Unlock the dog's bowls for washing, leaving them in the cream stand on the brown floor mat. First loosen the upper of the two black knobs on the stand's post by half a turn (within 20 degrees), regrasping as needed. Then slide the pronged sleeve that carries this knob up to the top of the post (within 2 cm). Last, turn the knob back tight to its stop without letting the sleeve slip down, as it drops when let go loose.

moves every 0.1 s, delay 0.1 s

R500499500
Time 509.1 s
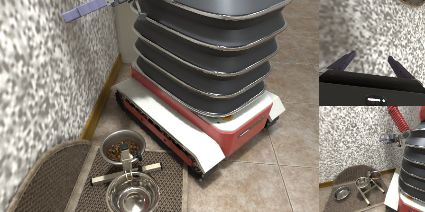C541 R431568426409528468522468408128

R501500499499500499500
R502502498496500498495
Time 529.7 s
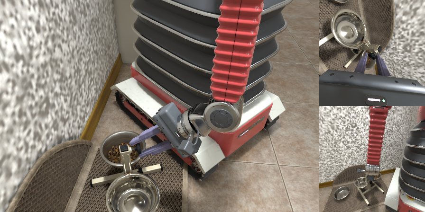C541 R481636360429568517442430542033

R501499498483506498500
R501499498482506497500
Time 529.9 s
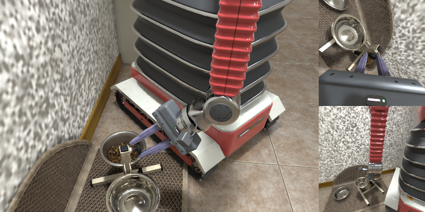C541 R481636360430571510443437553033

R501499499482506497500
R501499499483507497500
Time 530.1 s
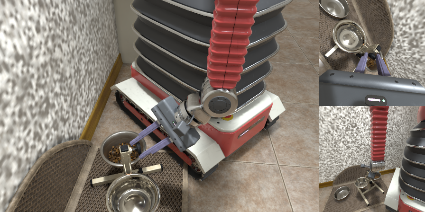C541 R481637359432573505443444560033

R500499499483507496500
R500499500483507496500
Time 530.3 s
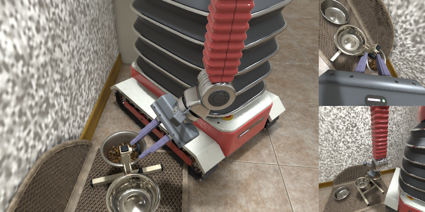C541 R481637359434575498445453569034

R500498500483507496500
R500499500483508496500
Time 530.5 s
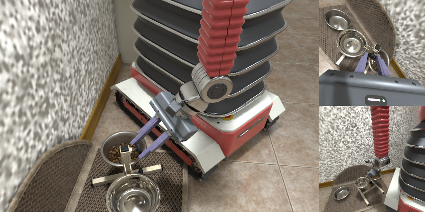C541 R482637359436577490446465577034

R500499500483508496500
R500499500484508496500
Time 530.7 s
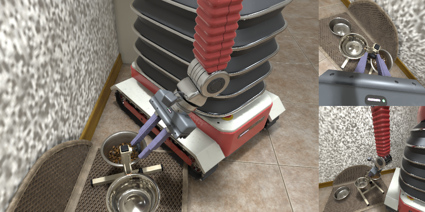C541 R482637358438577483449478583034

R500499501484507495500
R499499501484507495500
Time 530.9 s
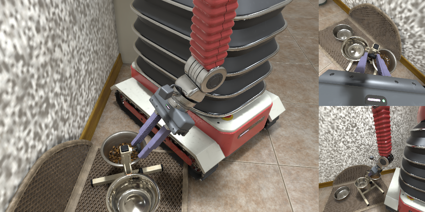C541 R482637358440576477453490588033

R499499501484507495500
R499498501484507494500
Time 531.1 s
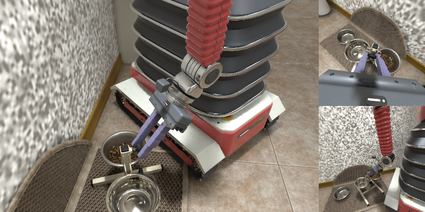C541 R482637358442575468457506590033

R499499500484507493500
R499499500484507493500
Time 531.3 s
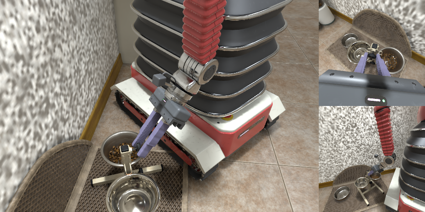C541 R482636358445574462461517590033

R499499500485506492500
R499498500485505490500
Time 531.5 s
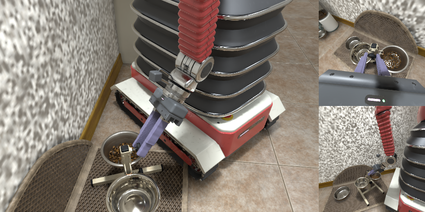C541 R482636357447572456466530589033

R499498500486504489500
R499499500486503489500
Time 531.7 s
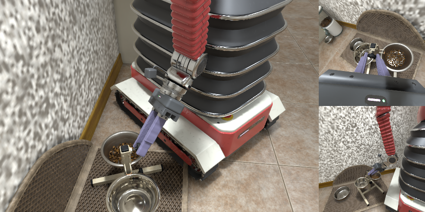C541 R482636357452571449471542586032

R499499500486501490507
R499498500486499490500
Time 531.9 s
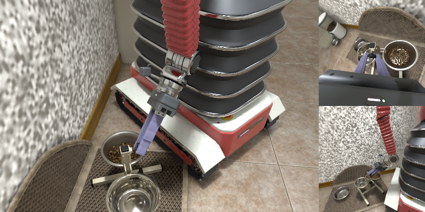C541 R483636357457569442476553581032

R499498500485497490500
R499498500485496491500
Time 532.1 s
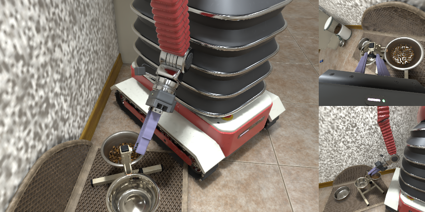C541 R483636357464566434480564574032

R499498500485495492500
R499498500486495492500
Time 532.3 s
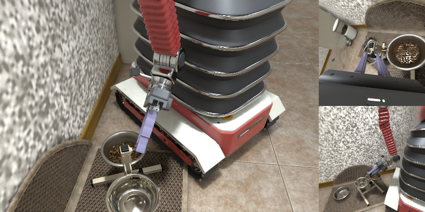C541 R483636357471560425482573566032

R499498500489496494500
R498498500492498496512
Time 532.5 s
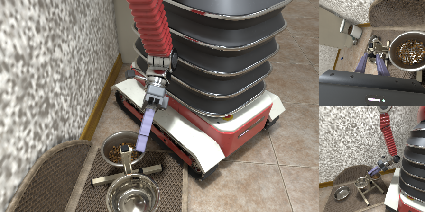C541 R483636357477553418484581557032

R498498500
hold
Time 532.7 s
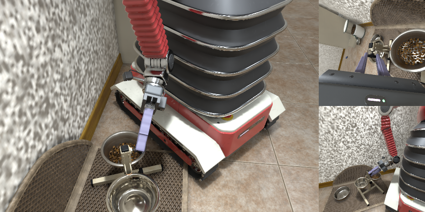C541 R483636357480550415486584553032

hold
hold
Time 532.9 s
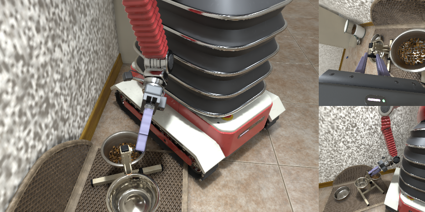C541 R483636356480550416486584553033

hold
hold
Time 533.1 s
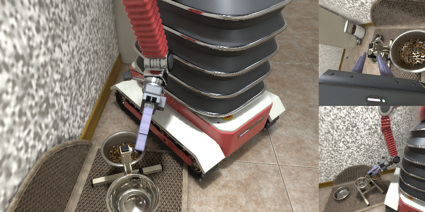C541 R483635357479550416486584553044

R500500500503500501500
R500500500506499502500
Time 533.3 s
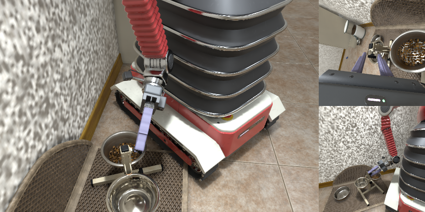C541 R483636357479550416486583553044

R500500501511499503500
R500500501515499503500
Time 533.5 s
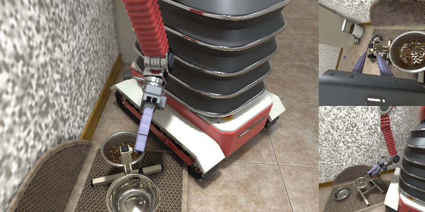C541 R483636357479554419484580558044

R500500501517500504500
R500500501517500504500
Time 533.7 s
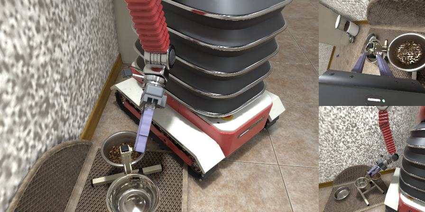C541 R483636357478563425482572567044

R500500502518499504500
R500500502518499504500
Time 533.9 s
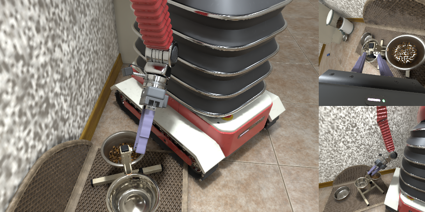C541 R483636357476571434479563575044

R500500501518500504500
R500500501518500504500
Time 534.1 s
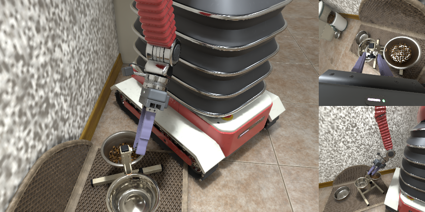C541 R483636358474578444477552582044

R500499502518500504500
R500499502518500504500
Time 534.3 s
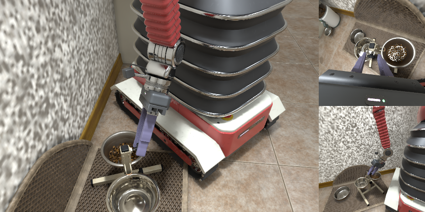C541 R483637358472584454476540588044

R500499501518500504500
R500499501518500504500
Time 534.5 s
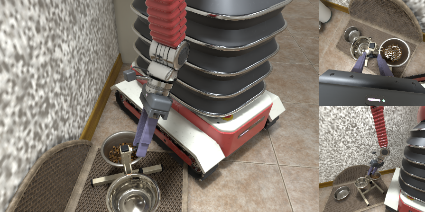C541 R483637358469589466475527593044

R500499501516500503500
R500499501514500503500
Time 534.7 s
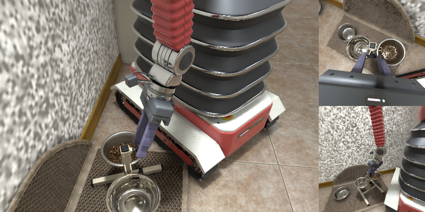C541 R482637358467592477474514595044

R500499501513500503500
R501499500512500503500
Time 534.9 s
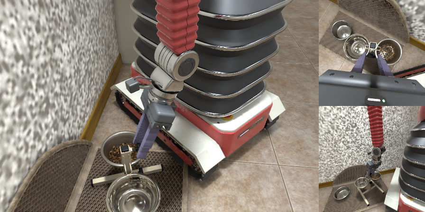C541 R482637359465593486474504596044

R500499500511500502500
R499499501510500502500
